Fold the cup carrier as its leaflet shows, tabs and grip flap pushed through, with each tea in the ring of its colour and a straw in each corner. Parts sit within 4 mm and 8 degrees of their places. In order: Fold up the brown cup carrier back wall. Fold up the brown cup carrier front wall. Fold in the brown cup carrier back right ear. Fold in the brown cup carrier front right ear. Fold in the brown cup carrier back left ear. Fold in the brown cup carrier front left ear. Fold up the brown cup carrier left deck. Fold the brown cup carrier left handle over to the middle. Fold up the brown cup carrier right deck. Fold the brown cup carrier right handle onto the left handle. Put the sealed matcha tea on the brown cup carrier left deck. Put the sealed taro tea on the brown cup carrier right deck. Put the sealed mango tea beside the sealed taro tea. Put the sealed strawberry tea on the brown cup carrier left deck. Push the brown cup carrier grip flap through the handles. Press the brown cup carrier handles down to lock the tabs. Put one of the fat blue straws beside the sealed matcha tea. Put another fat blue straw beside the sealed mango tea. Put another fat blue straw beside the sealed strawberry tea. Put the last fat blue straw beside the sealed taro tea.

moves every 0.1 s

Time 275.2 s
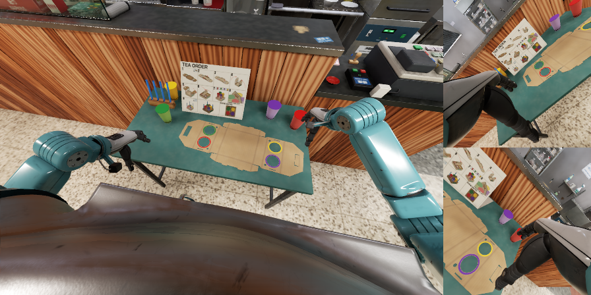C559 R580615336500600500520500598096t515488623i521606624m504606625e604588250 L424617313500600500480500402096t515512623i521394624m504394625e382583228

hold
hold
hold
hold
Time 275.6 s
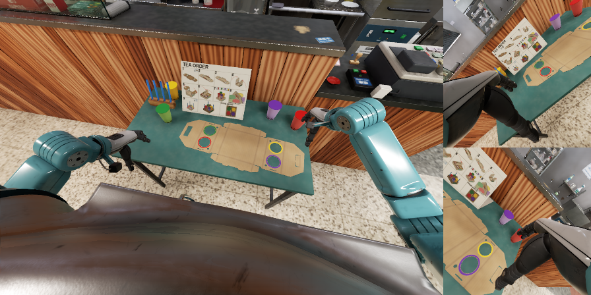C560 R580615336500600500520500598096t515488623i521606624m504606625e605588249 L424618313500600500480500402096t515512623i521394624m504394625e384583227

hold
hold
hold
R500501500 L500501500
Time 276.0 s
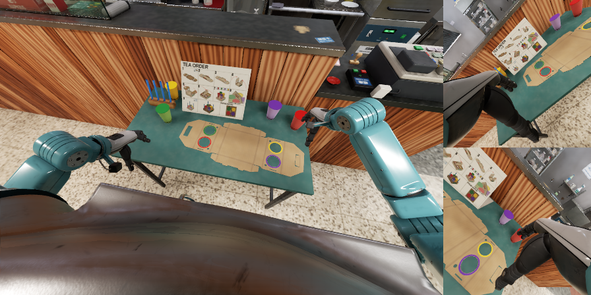C560 R580615336500600500520500598096t515488623i521606624m504606625e605588249 L424618313500600500480500402096t515512623i521394624m504394625e384583227

R500505500e498506500 L500505500e501505500
R500511500e497513500 L500510500e502512500
R500516500e498519500 L500516501e504520500
R500519500e498523501 L500520501e505524499
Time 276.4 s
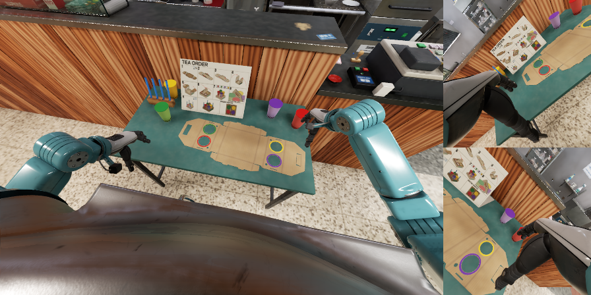C560 R580615335500600500520500598096t515488623i521606624m504606625e604588248 L424618313500600500480500402096t515512623i521394624m504394625e385583226

R500524500e498525500 L500525501499500500500e504524500
R500526500e497525499 L500528500e502522500
R500525500e498525500 L500528500499500500500e502521500
R500523500e499524501 L500525500499500500500e501521501
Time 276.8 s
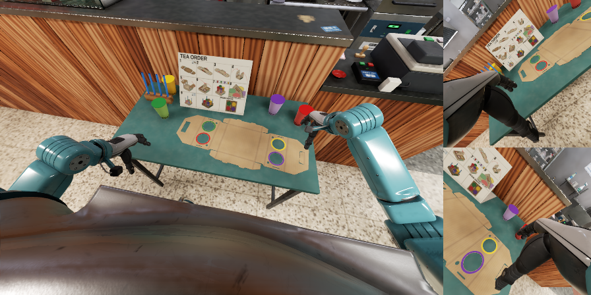C560 R580617334500600500520500598096t515488623i521606624m504606625e603590246 L423621311500600498480498402096t515512623i521394624m504394625e385583224

R500522500e499523501 L500523501499500500500e500521503
R500521500e499523501 L500523501499500500500e500520503
R500522500e499523501 L500525500499500501500e500520502
R500521500e500523502 L500524500499500501500e500520502
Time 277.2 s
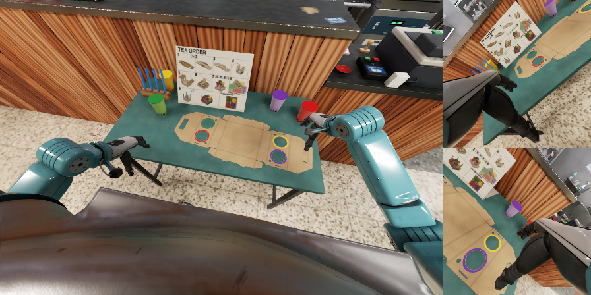C560 R579617332500600500520500598096t515488623i521606624m504606625e602591244 L423622309499600497480497402096t515512623i521394624m504394625e385583223

R500521500e500523502 L500524500498500500500e500520503
R500521500e499523502 L500524501e500520503
R500521500e499523502 L500523501499500500500e500520502
R500521500e500523502 L500524500499500500500e500520502
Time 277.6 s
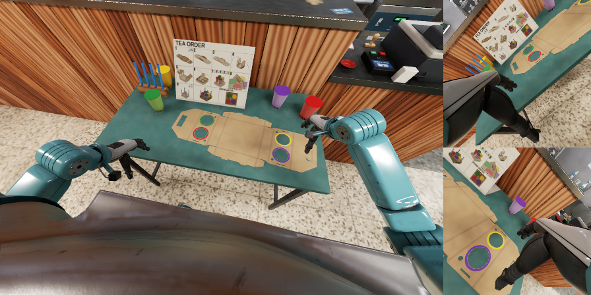C560 R579617330500600500520500598096t515488623i521606624m504606625e602593243 L422623307499600495480495402096t515512623i521394624m504394625e385583222

R500521500499500500500e500524502 L501525500498500500500e500520503
R500521500e500523502 L500525501498500501500e500520504
R500521501e500523501 L500525501498500501500e501520503
R501520500e500523501 L500524500e501519502
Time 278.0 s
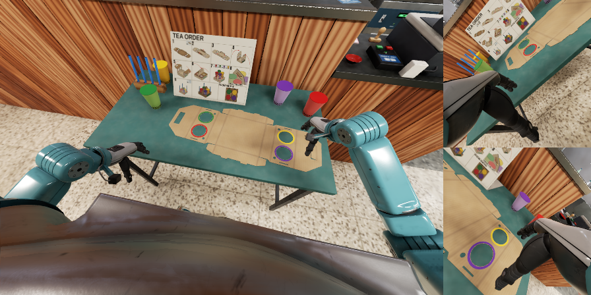C560 R578617327500600499520501598096t515488623i521606624m504606625e601593240 L422625304499600492481492402096t515512623i521394624m504394625e384581220

R500521500e500524500 L500525500498500500500e501519502
R500520500e500523501 L500524500e500518503
R500520500e500523501 L500524500498500500500e500519503
R500519500e500523501 L500523500498500501500e500519504
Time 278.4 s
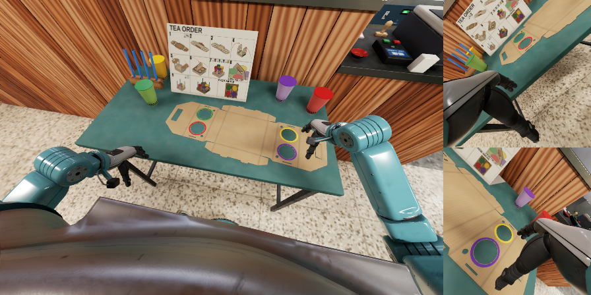C560 R578617324500600499520501598096t515488623i521606624m504606625e601593238 L421626301498599489481489403096t515512623i521394624m504394625e384580218

R500515500501500500500e501522502 L500519501e499517504
R500510500e501518503 L500512501499500500500e499513503
Re499510502 L500506500
hold
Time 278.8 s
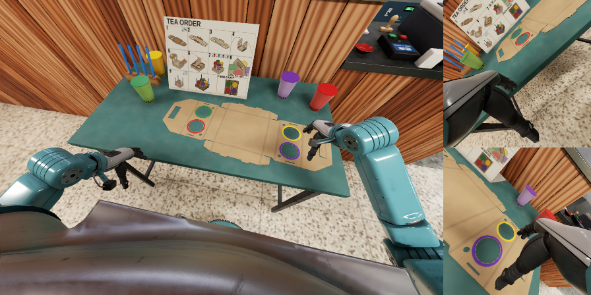C560 R577614321500600500520500598096t515488623i521606624m504606625e600595236 L421624299498599488481488403096t515512623i521394624m504394625e383580217

hold
hold
hold
R495502508504499499500t500501500i500499500m500499500 L507497514501501500500t500499500i500501500m500501500
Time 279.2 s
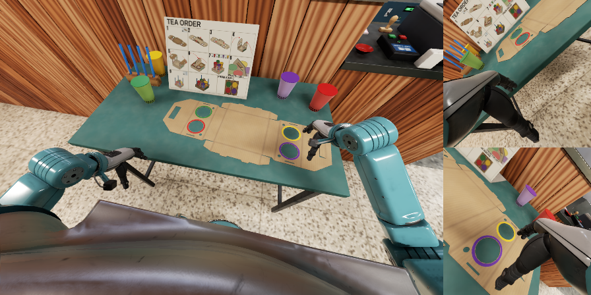C560 R577614322500600501519499598096t515488623i521606624m504606625e600595237 L421625300498599488481488403096t515512623i521394624m504394625e383580217

R490503517509498498500 L515494530502502499500m500501500
R487505523512497498500t500511503i500493502m500496501 L519492542503502499500t500487503i500509502m500507500
R487506524513497498500t500503501i500497501m500498500 L522490547504503499500t500497501i500503501m500502500
R488505522512497498500m500496500 L525489548504503499500m500503500
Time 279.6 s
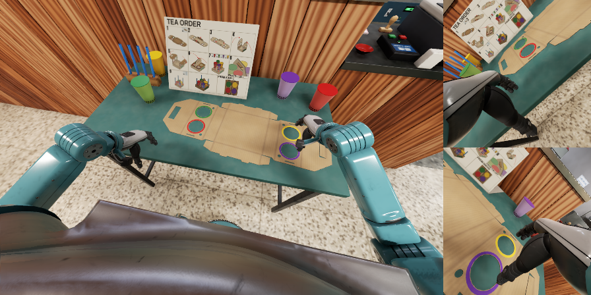C560 R572616332503598518515482597093t515494625i521601626m504603626e596598237 L430621318499600493477492403092t515505625i521400626m504398625e383586237

R489504520510497499500 L527491547505503498500
R493503512507498499500t500499500 L529492546506504497500
R497501504 L531493544506505497500
L534495542507506497500
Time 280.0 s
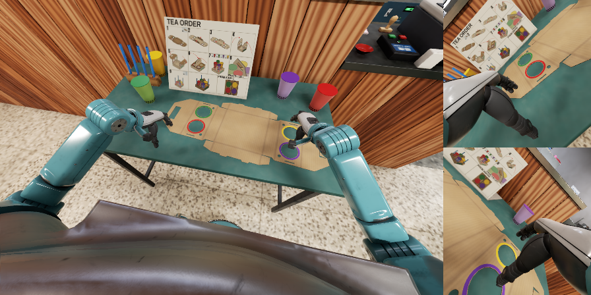C560 R569617337504597526513474596094t515492624i521601626m504601626e593599238 L443618337501600500471500404094t515508624i521399625m504399625e389591258

L537497540508506497500
L540498538509506497500
L541499536510507497500
L542500536510507496500
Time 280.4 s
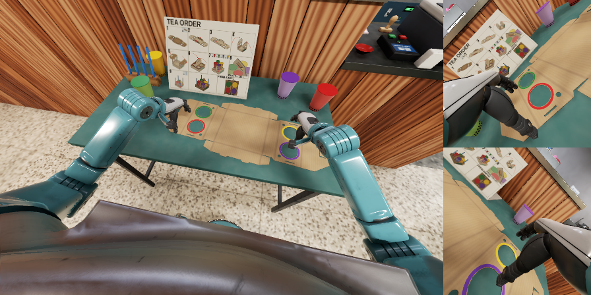C560 R569617337504597526513474596094t515492624i521601626m504601626e593599238 L459617354506599512462513408094t515508624i521399625m504399625e402595272

L541501535510507496500
L538501531509507496500
L531501525508506497500
L519500515
